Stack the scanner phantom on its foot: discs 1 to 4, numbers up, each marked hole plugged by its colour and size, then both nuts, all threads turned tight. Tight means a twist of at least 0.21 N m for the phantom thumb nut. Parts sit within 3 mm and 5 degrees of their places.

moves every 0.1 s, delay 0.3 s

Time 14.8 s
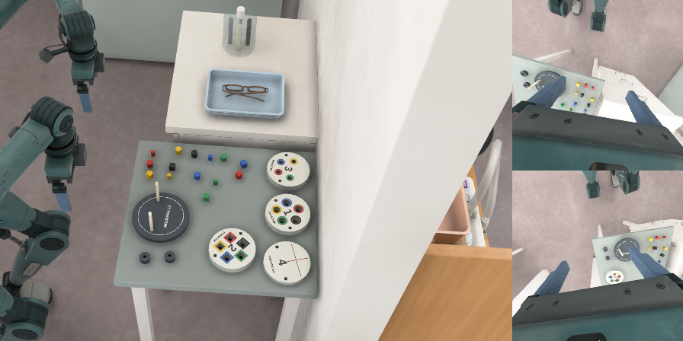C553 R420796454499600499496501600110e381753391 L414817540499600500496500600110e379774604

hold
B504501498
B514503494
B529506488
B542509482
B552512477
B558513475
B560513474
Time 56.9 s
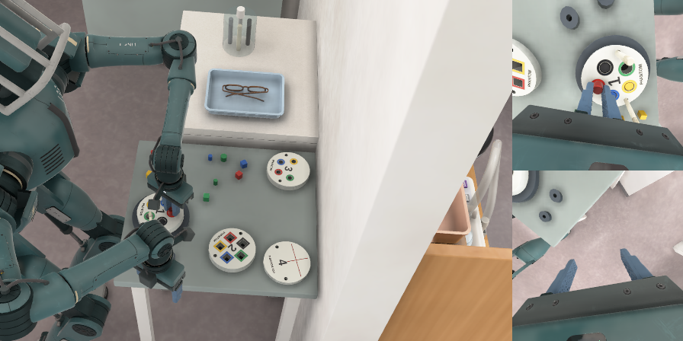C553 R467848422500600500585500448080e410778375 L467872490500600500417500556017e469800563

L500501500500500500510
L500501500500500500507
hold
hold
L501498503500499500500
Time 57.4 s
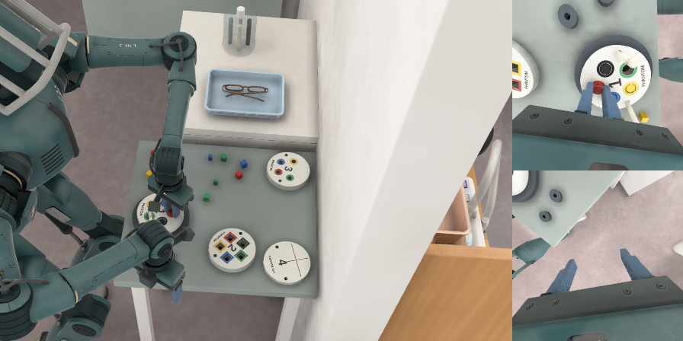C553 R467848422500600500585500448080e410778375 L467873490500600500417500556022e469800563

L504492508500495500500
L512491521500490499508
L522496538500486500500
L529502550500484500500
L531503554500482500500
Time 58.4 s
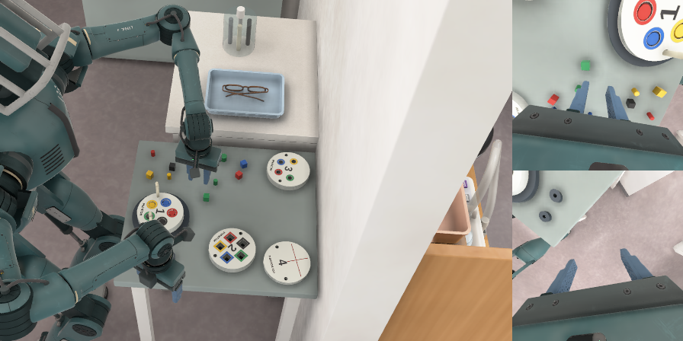C553 R467848422500600500585500448080e410778375 L485872519500600500403500523032e463799586

L518503533500489500500
L511502518501494500500
L505504507
L500505501
L499503500500500499500
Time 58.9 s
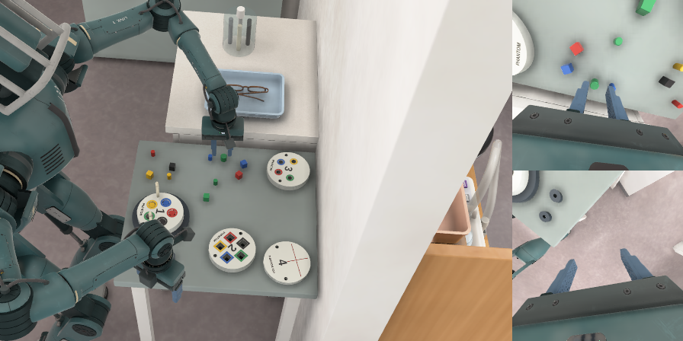C553 R467848422500600500585500448080e410778375 L498874542500600499400500497032e456800600

L500501500
hold
hold
hold
L500505499
L500509499
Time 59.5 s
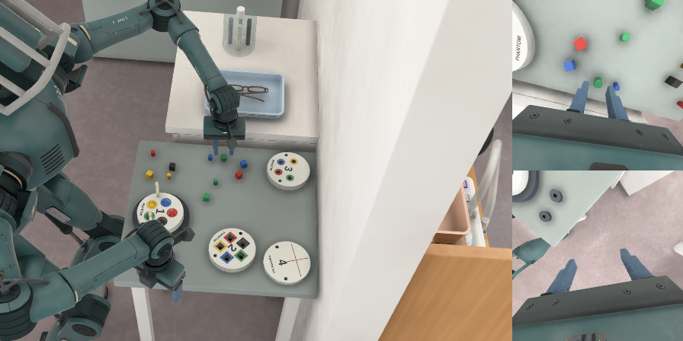C553 R467848422500600500585500448080e410778375 L499875543500600500400500496032e455800600

L501511500
L501509500500500500481
L500506500
hold
hold
L500499499
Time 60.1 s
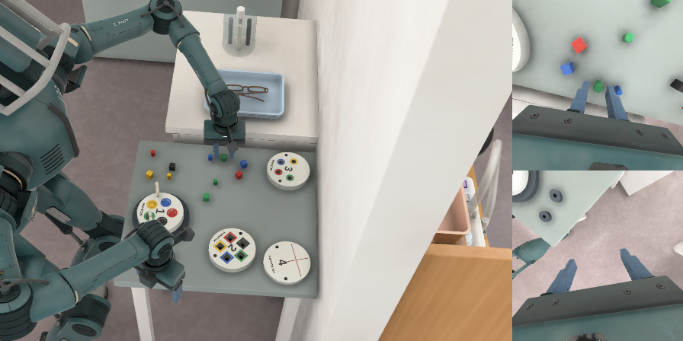C553 R467848422500600500585500448080e410778375 L499879542500600500400500496027e456802599

L499491499500498500495
L497481495500495500500
L487473484500492500500
L477470471500489500500
L469474461500488500500e508485487
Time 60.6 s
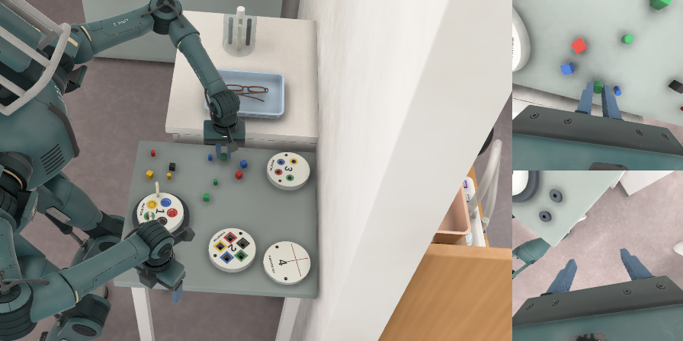C553 R467848422500600500585500448080e410778375 L499877542500600500400500494017e456802599

L465481455500488501500e512488480
L463485454500489501500e514489474
L463485454500488500500
L463484454499488500500
L463485454499488500500
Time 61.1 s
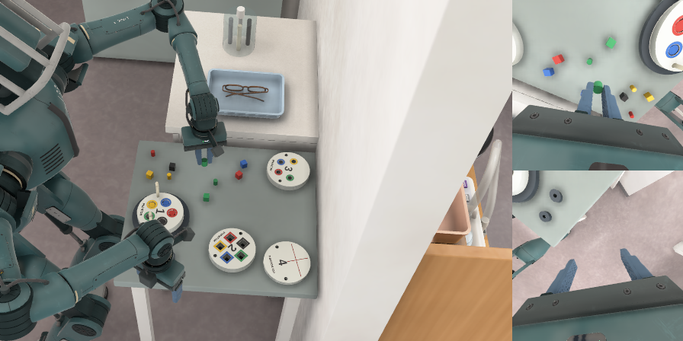C553 R467848422500600500585500448080e410778375 L484864524500600500403500474017e459795594

L463486454500488500500
L464488454500488500500
L468497459499488500500
L473508467499488501500e505498463
L483519478499489501500e504507475
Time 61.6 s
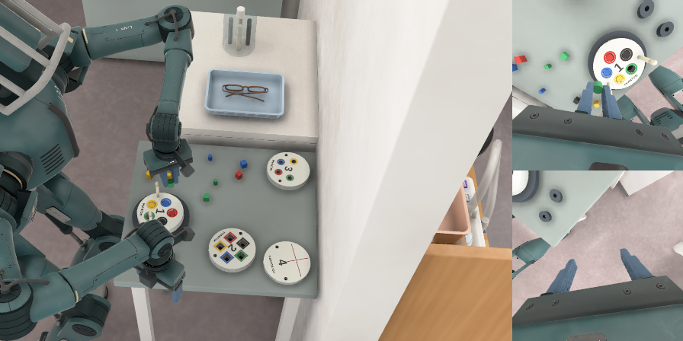C553 R467848422500600500585500448080e410778375 L464856500501600501411501454017e466790576

L491525488500491500500e503512483
L496526495500494500500
L499521498499496500500
L500514500
L500508500500499500500
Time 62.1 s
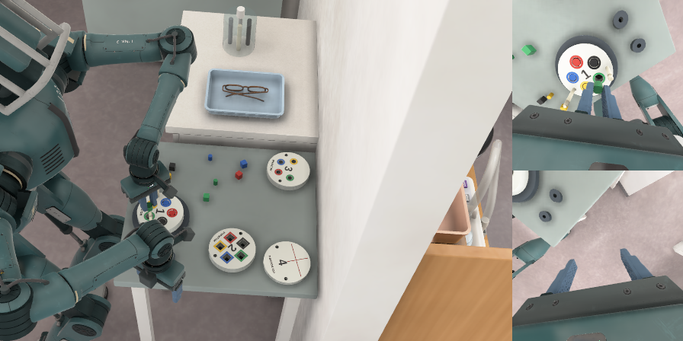C553 R467848422500600500585500448080e410778375 L453864487500600501421500438017e468791558

L500504500
L500502500
hold
hold
hold
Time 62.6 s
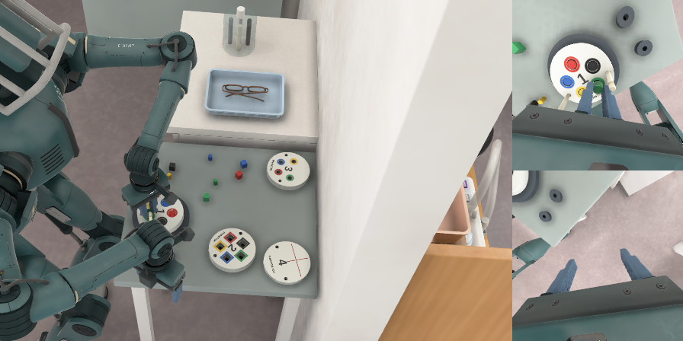C553 R467848422500600500585500448080e410778375 L453869486500600500423500436017e469795557

L500501500
L500502501
L500504501
L500505500
L500508500
L500510500
hold
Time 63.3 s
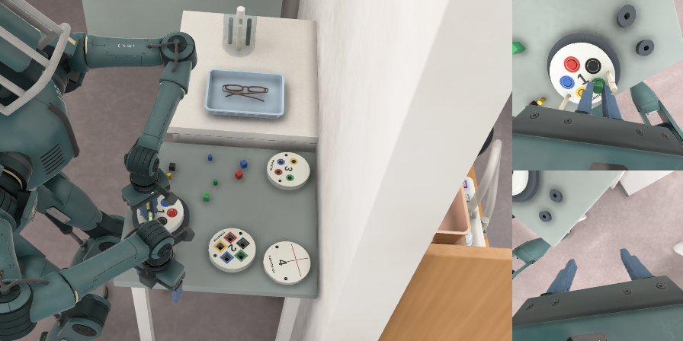C553 R467848422500600500585500448080e410778375 L453870487500600500423500436017e469796557

L500502500
hold
hold
L500501500500500499510
L500501500500500499507
hold
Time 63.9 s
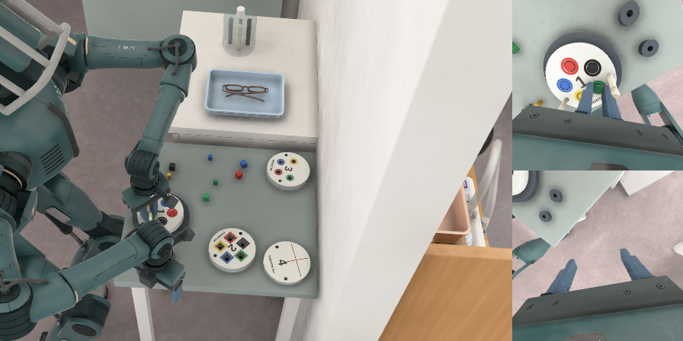C553 R467848422500600500585500448080e410778375 L453873487500600500423500436017e469798557

hold
hold
hold
hold
hold
